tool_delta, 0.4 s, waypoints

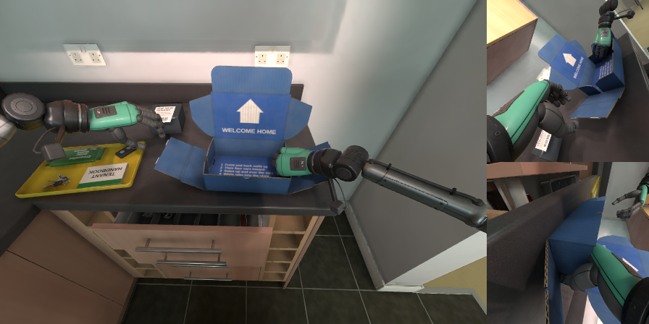R 125 430 428, 3 65 76, -100 6 -1, 0, tips 15 37 125, 22 50 126, 4 50 123, -13 49 120, -27 49 109. L -247 313 413, 26 89 37, -83 40 -39, 45, tips 15 -17 124, 21 -77 125, 3 -77 125, -12 -78 121, -27 -79 110. Base. Head 2 40. Camera 455, 0 69 72, 100 0 0

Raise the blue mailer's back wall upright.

R507499505500498499500t501517494i498490496m500498499r500498499l500500500 L491567552510498495499t500500500i500500500r500501500l500500500 B500500500 E500500
